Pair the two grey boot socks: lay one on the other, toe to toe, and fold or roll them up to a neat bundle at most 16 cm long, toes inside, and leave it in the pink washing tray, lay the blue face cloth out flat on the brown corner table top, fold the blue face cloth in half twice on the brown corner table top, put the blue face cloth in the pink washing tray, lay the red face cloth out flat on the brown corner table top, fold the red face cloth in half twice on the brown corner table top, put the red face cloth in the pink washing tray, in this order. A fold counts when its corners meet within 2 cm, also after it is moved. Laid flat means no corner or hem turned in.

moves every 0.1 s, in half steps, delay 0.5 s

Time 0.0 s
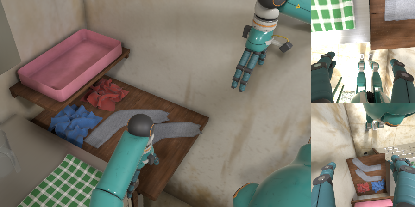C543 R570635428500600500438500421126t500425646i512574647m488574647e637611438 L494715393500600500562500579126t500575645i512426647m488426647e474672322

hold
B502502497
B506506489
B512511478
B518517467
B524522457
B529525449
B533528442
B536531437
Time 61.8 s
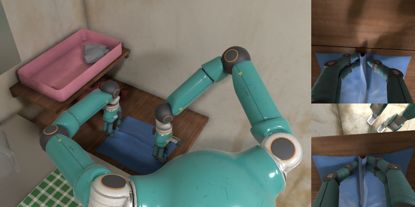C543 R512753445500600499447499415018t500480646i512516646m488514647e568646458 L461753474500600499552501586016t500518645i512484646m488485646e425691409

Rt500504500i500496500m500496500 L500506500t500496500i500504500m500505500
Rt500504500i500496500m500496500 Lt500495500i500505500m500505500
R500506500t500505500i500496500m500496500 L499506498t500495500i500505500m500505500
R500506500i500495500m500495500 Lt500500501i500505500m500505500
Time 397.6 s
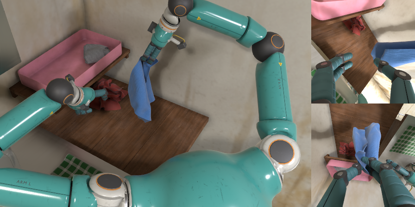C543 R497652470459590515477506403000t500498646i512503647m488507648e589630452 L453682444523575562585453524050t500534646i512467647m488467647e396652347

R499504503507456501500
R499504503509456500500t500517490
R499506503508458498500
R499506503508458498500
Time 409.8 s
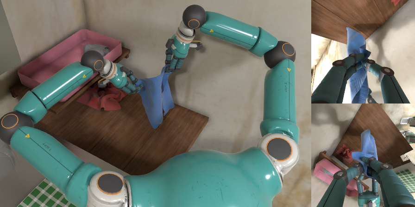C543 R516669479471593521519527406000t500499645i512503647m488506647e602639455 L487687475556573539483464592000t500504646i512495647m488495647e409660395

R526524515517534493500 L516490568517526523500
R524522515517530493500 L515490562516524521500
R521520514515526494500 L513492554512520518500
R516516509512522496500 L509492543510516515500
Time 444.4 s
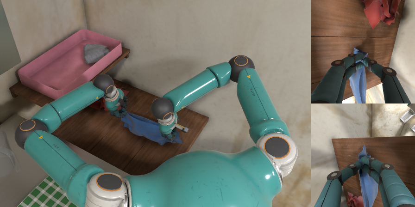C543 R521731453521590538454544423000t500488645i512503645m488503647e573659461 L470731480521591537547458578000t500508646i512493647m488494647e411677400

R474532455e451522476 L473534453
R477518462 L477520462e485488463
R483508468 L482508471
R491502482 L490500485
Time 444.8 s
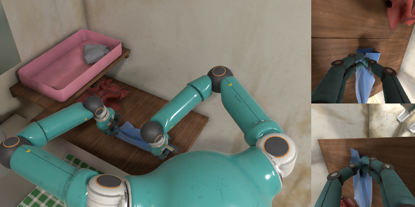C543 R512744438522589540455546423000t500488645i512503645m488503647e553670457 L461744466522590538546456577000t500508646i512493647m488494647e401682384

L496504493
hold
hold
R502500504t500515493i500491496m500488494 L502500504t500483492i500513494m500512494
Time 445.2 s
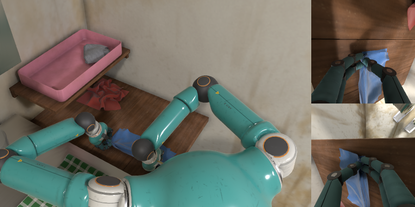C543 R507750429522589540455546423000t500488645i512503645m488503647e546673453 L456751457522590538546456577000t500508646i512493647m488494647e398681377

R503500505t500508496i500499499m500496497 L503500505t500492495i500506496m500504496
R503500505t500493499i500514501m500513499 L502500508t500509499i500491499m500489499
R503500505t500484500i500523501m500523500 L504500507t500520500i500481500m500479500
R504500507t500481501i500524501m500524500 L506500506t500523501i500478501m500477501
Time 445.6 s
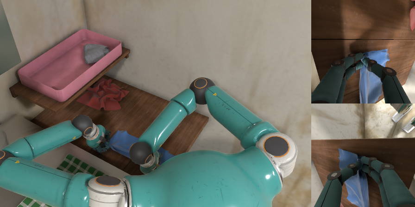C543 R505751427522589540455545423000t500488645i512503645m488503647e544674451 L455751455522590538546456577000t500508646i512493647m488494647e397680375

R504500507t500487501i500516500 L505500504t500516500i500485500m500484500
R504500507i500507500m500508500 L503500505t500506500m500493500
R503500505 L503500505m500498500
Li500499500
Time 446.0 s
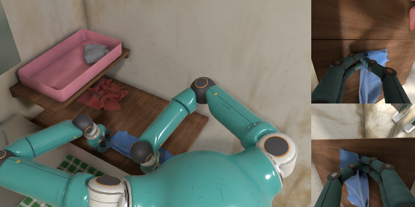C543 R506751428522589540455545423004t500487644i512509646m488507646e545674452 L455751456522590538546456577002t500510644i512491646m488491646e398680376

L501502502
hold
hold
hold
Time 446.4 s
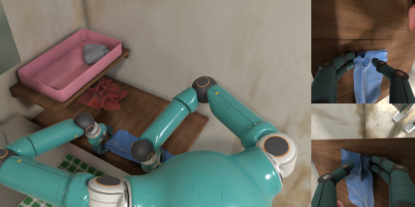C543 R507751430522589540455545423039t500471646i512528646m488527646e546673453 L456751457522590538546456577039t500529645i512473647m488472646e398681377

Re491480496
Re484456491
Re481448485 Lm500499501
R500500500499500498500e485456485
Re493476490
hold
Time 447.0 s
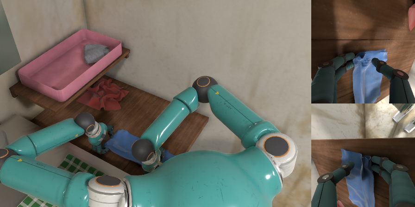C543 R507751430522589540455545423040t500471646i512528647m488528647e546672453 L456751457522590538546456577039t500529646i512472646m488472646e398681377

hold
hold
R501500502
hold
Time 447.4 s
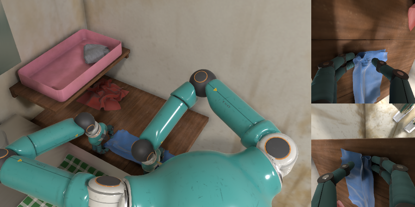C543 R507750430523589540455546423040t500471646i512528647m488528647e543663450 L456751457522590538546456577039t500529646i512472646m488472647e398681377

Re491476491 Lm500498501
Re479454477
R502500499e479446473
Re479450470 Lm500497501
R500502500e481462474 Lm500497500
hold
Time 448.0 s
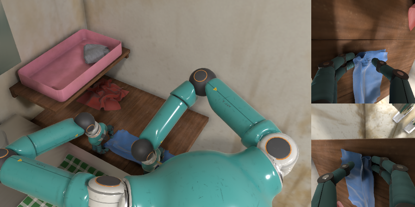C543 R507751430523589539455545423040t500471646i512528647m488528647e542661449 L456751457522590538546456577039t500529646i512472646m488473647e398681377

hold
hold
R495476491489502506500 L495476491489500506500
R492452486477500512500i500501500 L493452488480502513500m500497501
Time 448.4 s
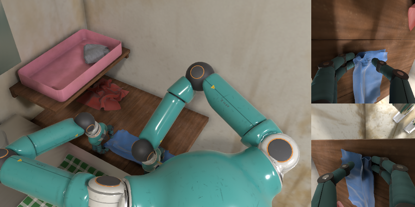C543 R507750430522589540455545423040t500471646i512528647m488528647e537650443 L456750457522590538546456577039t500529646i512472646m488473647e398681377

R505452513468490517500 L508448511481510519500m500500501
R525468546462480518500 L526464540486518521500m500501500
R538482570460474519500 L539478563491524521500
R544492581464472517500 L544488574495528521500
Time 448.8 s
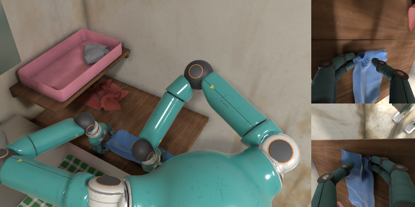C543 R507751430522589539455545423040t500471646i512527646m488527646e537650443 L456751457522590538546456577039t500529646i512472646m488473646e398681377

R541498576469474514500 L541492569498526517500
R532498564474476514500e599526515 L533492557500522513500m500501500
R525498550479480511500 L524494544501516511500
R521498539486486508500 L518496533500512509500
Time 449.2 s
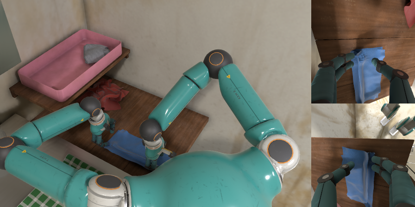C543 R508742432510598519457522412040t500471646i512528646m488528647e557645453 L457741459512596525556473578040t500529646i512472646m488470647e403677388

R511500521493492504500 L510498519
L504500507501502502500
hold
L499500498
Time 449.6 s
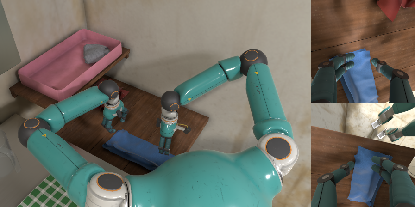C543 R517741448496600495474494404040t500471646i512528646m488528647e586651461 L466739474504598521573483566040t500529646i512472646m488471647e415677405

hold
hold
B497498500
B486493500
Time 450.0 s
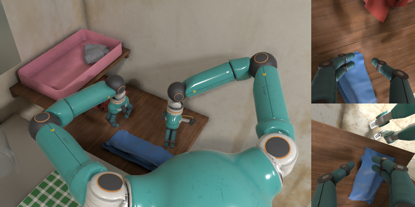C543 R520740453492599488481487403040t500471646i512528646m488528647e593654461 L469739479501598520578487561040t500529646i512472646m488472647e420677409

B472487500
B460481500
B453477500
B451476501
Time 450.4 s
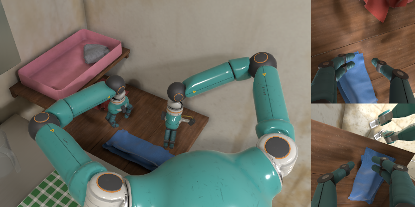C543 R520740453493599488481487403040t500471646i512528646m488528647e592654461 L469739479501598521578486561040t500529646i512472646m488472647e420677409

B455477501
B463481500
B474487500
B488494500
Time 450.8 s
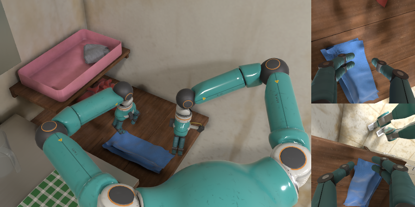C543 R529740442493599488481487403040t500471646i512528646m488528647e600654453 L478739468501598521578486561040t500529646i512472646m488472647e428677400

hold
hold
hold
hold
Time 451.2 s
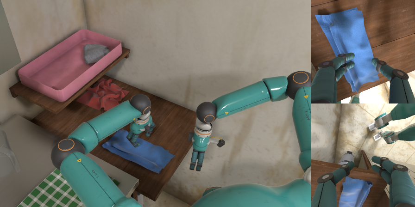C543 R544740426493599489481488403040t500471646i512528646m488528647e615654436 L493738452500598521578486561040t500529646i512472646m488472647e443677384

hold
hold
hold
R502494524504496503500t500501500m500499500 L506498499497508499500t500499500m500501500
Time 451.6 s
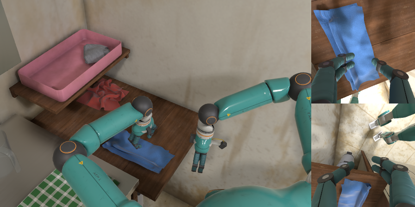C543 R544741426493599488481487403040t500471646i512528646m488528647e618654434 L493739452501598521578486562040t500529646i512472646m488472647e445677382

R504488550509492504500t500505499i500497499m500496499 L515494494495518498500t500495499i500503500m500504499
R507484571513490507500t500503500i500497500m500497500 L522490490493526499500t500496500m500504500
R508480587514488509500t500504499m500497499 L526490489489532501500t500495499i500503499m500504499
R507478594515488508500t500509498i500493499m500493499 L530492488488538499500t500491497i500508498m500508498
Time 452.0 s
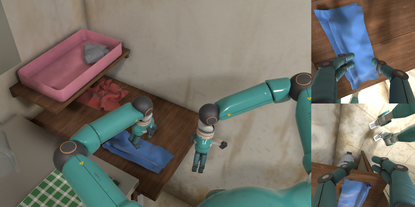C543 R545740426493599489481487403040t500471646i512528646m488528647e618654434 L494739451501598521578486562040t500529646i512472646m488472647e445677382

R506482592515488508500t500502500i500499500m500499500 L533494489487540498500t500501500i500501500m500501500
R505488577513488507500t500506499i500496499m500495499 L535496488486542499500t500502501i500500501m500499501
R504494562510490506500t500496502i500501501m500502501 L536500487486546499500
R503498548510494506500t500496501i500501501 L538506486486546499500t500502501
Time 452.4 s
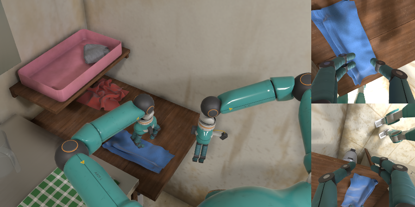C543 R546737441489599496489495401034t500474645i512526646m488525646e622654433 L498737449504599515588489547032t500525645i512475646m488476646e447676383

R503502539507496505500e502498499 L537508485486546499500
R503504535506496503500 L537510485486546499500
R501502536506494503500 L538510486487546500500
R505506534506494503500 L536510487487544500500
